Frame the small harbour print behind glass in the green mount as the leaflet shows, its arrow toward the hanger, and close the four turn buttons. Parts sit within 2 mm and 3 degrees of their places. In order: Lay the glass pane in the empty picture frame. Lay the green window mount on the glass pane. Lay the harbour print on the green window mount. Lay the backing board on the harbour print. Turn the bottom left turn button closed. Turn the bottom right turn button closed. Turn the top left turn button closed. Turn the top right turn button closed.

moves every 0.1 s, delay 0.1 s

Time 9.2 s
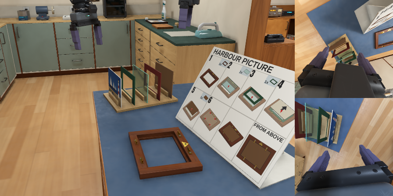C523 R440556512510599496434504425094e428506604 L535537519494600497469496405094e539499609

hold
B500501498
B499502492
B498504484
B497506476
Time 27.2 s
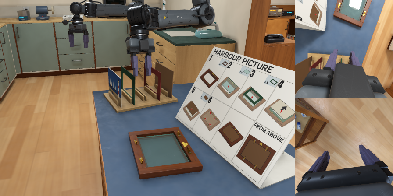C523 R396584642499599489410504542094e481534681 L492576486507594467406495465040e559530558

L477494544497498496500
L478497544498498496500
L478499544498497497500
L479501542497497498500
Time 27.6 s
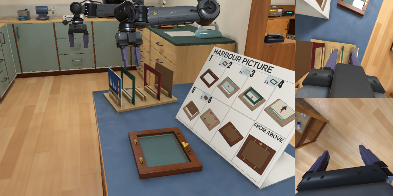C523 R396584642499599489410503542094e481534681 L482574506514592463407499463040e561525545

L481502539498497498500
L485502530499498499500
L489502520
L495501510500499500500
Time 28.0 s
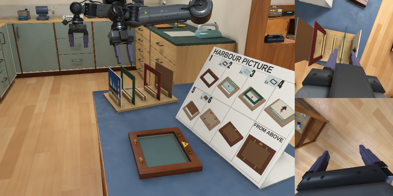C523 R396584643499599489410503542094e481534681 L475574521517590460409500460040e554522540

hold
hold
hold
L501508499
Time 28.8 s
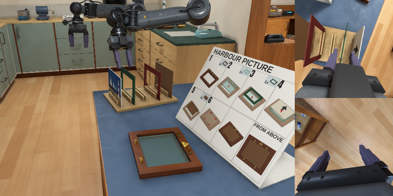C523 R396584643499599489410503542094e481534681 L475581521518590461409500459040e552524542

L502511498
L500505498
hold
hold
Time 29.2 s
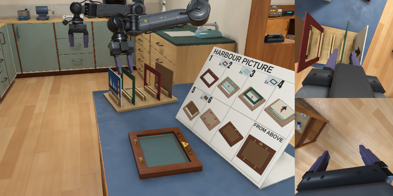C523 R396584643499599489410503542094e481534681 L475586520518590461409500459040e553525545

L500500501500500500460
hold
hold
hold
hold
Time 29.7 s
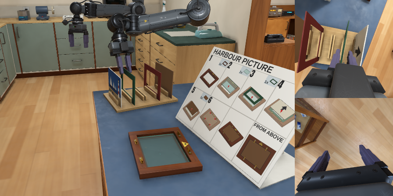C523 R396584643499599489410504542094e481534681 L475586520518590461409500459019e553525545

hold
hold
hold
L500490499
L501481498
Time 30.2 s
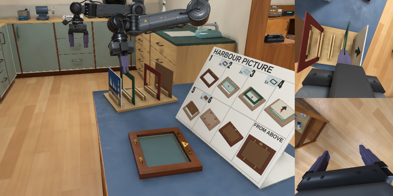C523 R396584643499599489410504542094e481534681 L475586520518590461409500459002e553525545

L503477492
L506479485
L512485473
L518490462
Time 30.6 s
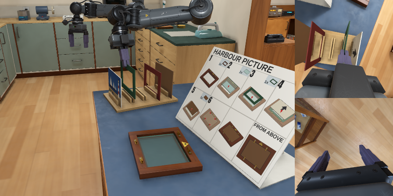C523 R396584643499599489410504542094e481534680 L477577516517590461409500459002e555523541

L521493455
L521494452
L521495452
L521496452
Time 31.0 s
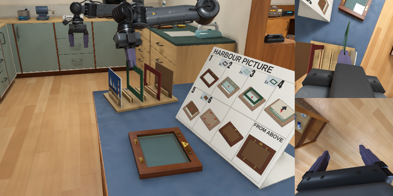C523 R396584643499599489410504542094e481534680 L485573497518590461409500459002e560524542

L521498451499502501500
L520500451498504503500
L518503451497507506500
L516504449496510509500
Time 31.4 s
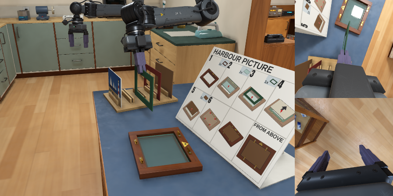C523 R396584642499599489410504542094e481534680 L495572476515591460408498461002e560526547

L516507449495511511500e475512527
L516508450495511512500
L516509451496512512500
L515509452497512512500
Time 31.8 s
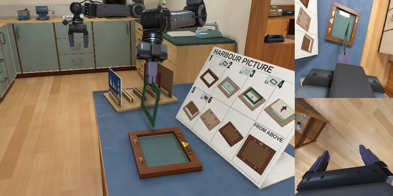C523 R396584643499599489410503542094e481534681 L502575453494589455405481477002e548531557

L514509452498511512500
L514508452498511512500
L511507457499511511500
L509505464500509510500
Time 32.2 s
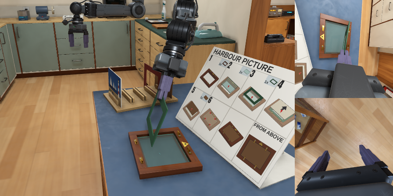C523 R396584643499599489410503542094e481534681 L508579434473585455406466492002e538524545

L506502474500506508500
L503500484499504505500
L501500493
hold
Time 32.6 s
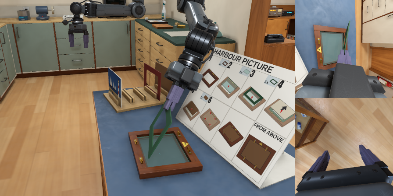C523 R397584642499599489410504542094e481534681 L512581420456580458412454504002e542513528

hold
hold
L500509500
L500518501
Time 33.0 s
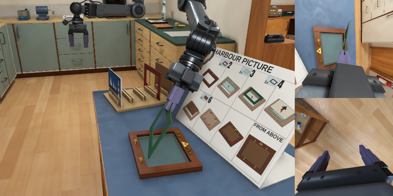C523 R396584643499599489410504542094e481534681 L513581419456580458412453504002e542513528

L500517501
L499512500
L497507500500497500500
L495504502500493500500
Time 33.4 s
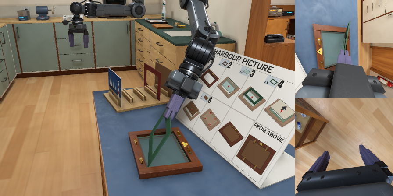C523 R396584643499599489410504542094e481534681 L512588419456580458412453504002e544510524

L491503504500489500500
L488501504500487500500
L487499503500488500500
L490499502500491500538
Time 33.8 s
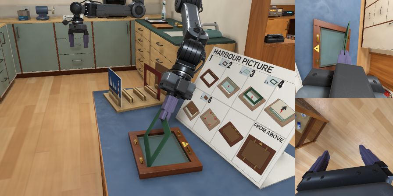C523 R396584643499599489410503542094e481534681 L509589421463580452412453491002e538515531

L494499501500495500500
L498500500500498500500
L500500500
hold
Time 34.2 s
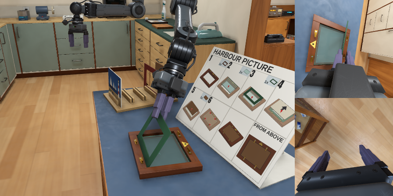C523 R396584643499599489410503542094e481534681 L506589421467580449413453482022e535517534

hold
L501501500
L505505501
L511511502
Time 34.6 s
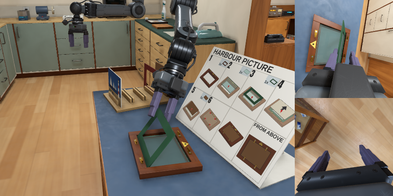C523 R396584643499599489410503542094e481534681 L506589421467580449413453483040e535517534

L515516503
L516520504
L515523503
L512524502
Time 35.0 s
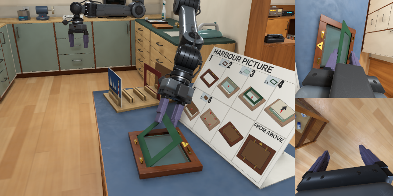C523 R396584642499599489410504542094e481534681 L512596422467580449413453483040e538516533

L509520501
L506516501
L506510502
L507503502
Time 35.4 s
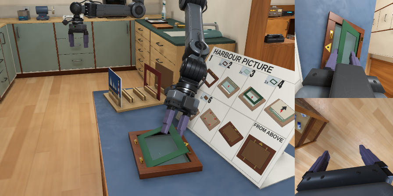C523 R396584643499599489410504542094e481534681 L516605423467580449413453483040e543511525

L507501502
L506500501
L507499501
L507500502
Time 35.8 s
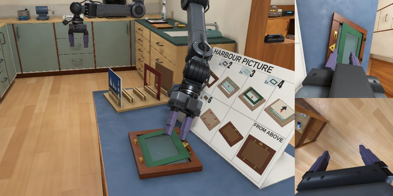C523 R396584643499599489410504542094e481534681 L519606424467580449413453483040e545511526

L504501502
hold
hold
hold
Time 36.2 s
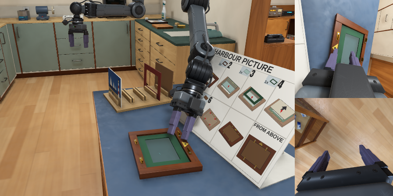C523 R396584642499599489410504542094e481534681 L521606424467580449413453483040e545513527

L499490501501500500500
L497479504503500499500
L491477513506500499500
L485477521509500499500
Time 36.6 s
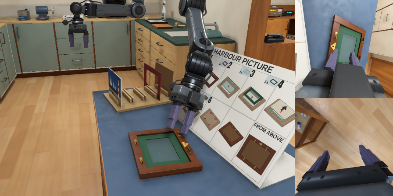C523 R396584643499599489410503542094e481534681 L520600426468582452413454481040e544517533

L479479530512500498500
L475481536513500498500
L473483539514500498500
L472483539514501498500
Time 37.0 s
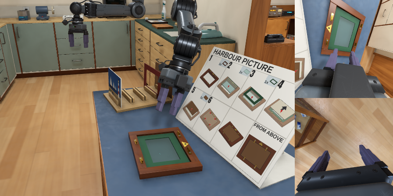C523 R396584643499599489410503542094e481534681 L511591440470590467412461473040e537524545

L472483539514501498500
L472483539514500498500
L472483540515500498500
L472484540515501498500
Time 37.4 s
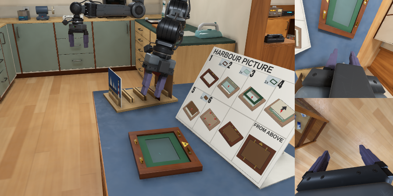C523 R396584643499599489410503542094e481534681 L499583457473595486411470466040e530526553

L471485540514501498500
L471487541515500498500
L471489542515500497500
L471491541514501497500
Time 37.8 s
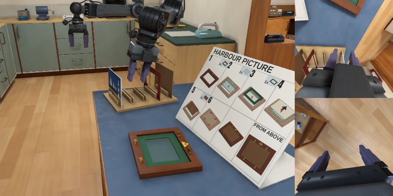C523 R396584643499599489410503542094e481534681 L486577475476597507410481461040e525526558

L471494542514501498500
L471496542515500498500
L472498541514500498500
L474499537512500498500
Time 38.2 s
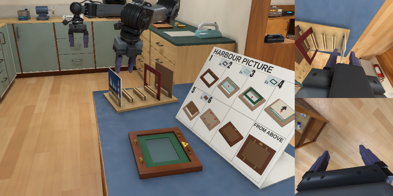C523 R396584643499599489410503542094e481534681 L474574494480594528409493459040e519525562

L480501529510501498500
L486501519507501499500
L494500509
L499500503501500500500
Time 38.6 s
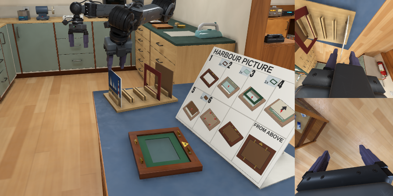C523 R396584642499599489410503542094e481534681 L466574505482590540409500459040e514524565

hold
hold
L499507501
L498515504
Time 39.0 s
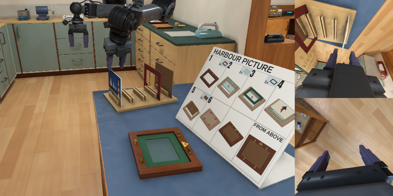C523 R396584642499599489410503542094e481534681 L466575505482590540409500459040e514524565

L498521506
L497523506
L497518504
L498511503
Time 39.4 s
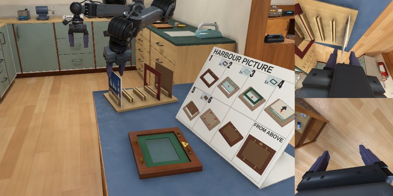C523 R396584643499599489410504542094e481534681 L465584508482590540409500459040e515524566

L499505501
L500502500
hold
L500500500500500500460
hold
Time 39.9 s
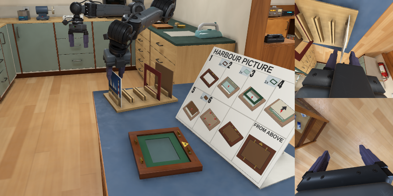C523 R396584643499599489410503542094e481534681 L464586508482590540409500459040e515524566

hold
hold
hold
hold
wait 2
